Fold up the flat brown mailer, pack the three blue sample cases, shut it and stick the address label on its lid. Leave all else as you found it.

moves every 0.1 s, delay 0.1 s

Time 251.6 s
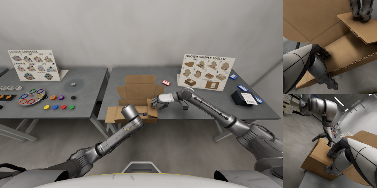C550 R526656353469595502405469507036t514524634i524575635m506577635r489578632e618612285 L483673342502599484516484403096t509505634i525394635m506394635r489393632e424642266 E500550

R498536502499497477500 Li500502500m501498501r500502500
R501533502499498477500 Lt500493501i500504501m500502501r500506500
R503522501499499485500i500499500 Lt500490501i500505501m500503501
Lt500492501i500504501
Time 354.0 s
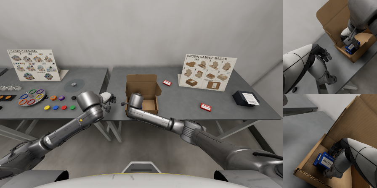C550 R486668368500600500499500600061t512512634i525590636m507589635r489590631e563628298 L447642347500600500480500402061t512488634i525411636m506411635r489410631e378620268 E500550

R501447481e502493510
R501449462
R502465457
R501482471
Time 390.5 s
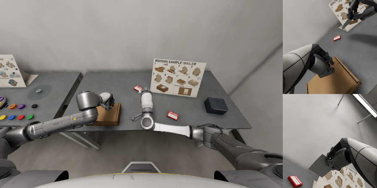C550 R503631369500547588500412547000t517543634i525555635m507555636r488550631e588626292 L447641346500600500479500402008t517461634i525437636m506437635r489436631e364599277 E500550

Rt495510496 B470567500
Rt495510496 B470567500
Rt495511496 B471566500
Rt495511496i498495498 B472563500
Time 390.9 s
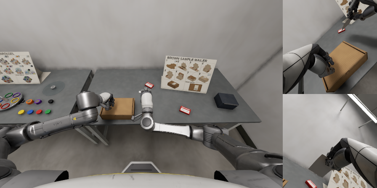C550 R503631369500547588500412547000t517543633i525555635m507555636r488550631e588626292 L447641347500600500479500402008t517461634i525437636m506437635r489436631e365599277 E500550

Rt495511496 B473559500
Rt495511496 B476555500
Rt495511496 B479550500
Rt495511496i499494497 B481543500
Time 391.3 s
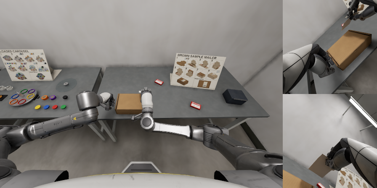C550 R503631369500547588500412547000t517543633i524556635m507555636r488550631e589626292 L447641347500600500479500402008t517461634i525437636m506437635r489436631e365599278 E500550

Rt495511496 B484535500
Rt495511496i499494498 B488527500
Rt495511496 B492518500
Rt495510496m500495497 B496509500
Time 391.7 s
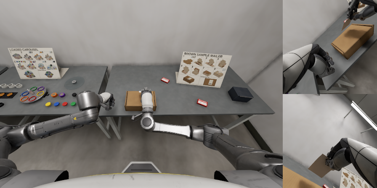C550 R504631369500547588500412547000t517543633i525556635m507555636r488550631e589626292 L448641347500600500479500402008t517461634i525437636m506437635r489436631e366599278 E500550

Rt495511496
Rt495511496
Rt495511497
Rt495511497
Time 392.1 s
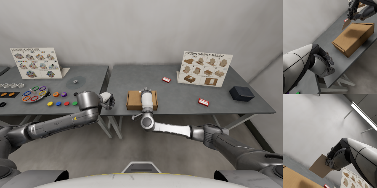C550 R503631369500547588500412547000t517543633i525556635m507555635r488550631e588626292 L447641347500600500479500402008t517461634i525437636m506437635r489436631e365599278 E500550

Rt495511496
Rt495511496
Rt495510496
Rt495510496
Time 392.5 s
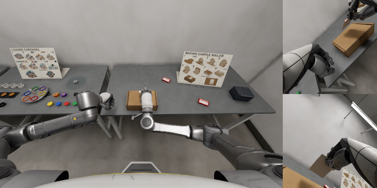C550 R503631369500547588500412547000t517544634i525556635m507555635r488550631e588626292 L447641347500600500479500402008t517461634i525437636m506437635r489436631e365599277 E500550

Rt495510496
Rt495511496
R501502501t495511496 L503499504500503500500
R501514510t495511496 L512502525500514500500
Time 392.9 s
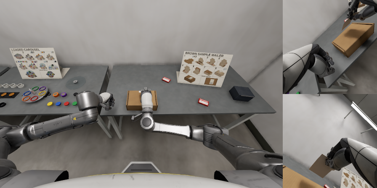C550 R503631369500547588500412547000t517543634i525556635m507555635r488550631e588626292 L447641347500600500479500402008t517461634i525437636m506437635r489436631e364599277 E500550

R501526518t495511496 L522504547500525500500
R501528516t495511496 L527505559500530500500
R502523506t495511496 L528504561501531500500
R502519495t495511496e496503497 L528503560501531499500
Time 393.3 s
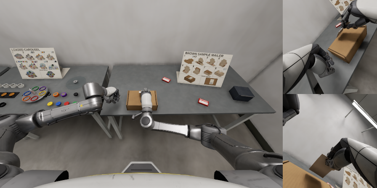C550 R503639375500547588500412547000t517543634i525556635m507555635r488550631e586627292 L454644362499600499452499412008t517461634i525437636m506437635r489436631e369594290 E500550

R501519489t495511496e497504496 L530502554501530499500
R501519488t495511496e496505494 L540502537501523499500
R500518489t495511496e496505494 L551503520501516500500
R501511493t495511496 L557505510500513501500
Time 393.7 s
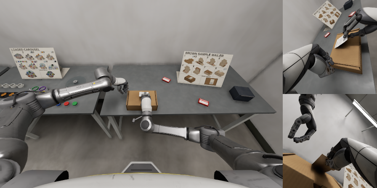C550 R503648372500547588500412547000t517543634i525556635m507555635r488550631e585629290 L466646383500600499422499438008t517461634i525437636m506437635r489436631e381585310 E500550

Rt495510496 L558505508500513501500
Rt495510496 L558505508500513501500
Rt495511496 L555506508500512501500
R500499499t495511496m499496498 L545511506500510501500
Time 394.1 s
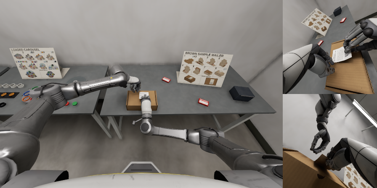C550 R503651370500547588500412547000t517543634i525556635m507555635r488550631e584629289 L489648388498600498412497453008t517461634i525437636m506437635r489436631e400586323 E500550

Rt495511496 L531516503500507501500
Rt495511496 L515520501501503500500
Rt495511496 L504520500
Rt495511496 L499513499
